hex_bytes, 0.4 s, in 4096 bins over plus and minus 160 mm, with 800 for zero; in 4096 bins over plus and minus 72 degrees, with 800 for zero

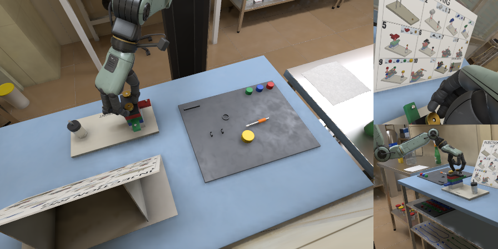R -196 466 366, 0 100 1, -59 0 -81, 29, tips 19 32 149, 31 80 150, 8 80 150, -13 48 79. Base. Camera 600, -4 85 53, 100 4 0

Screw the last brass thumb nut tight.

7F48118027FE7F750BC00800800800800800800800800800800800800800800800
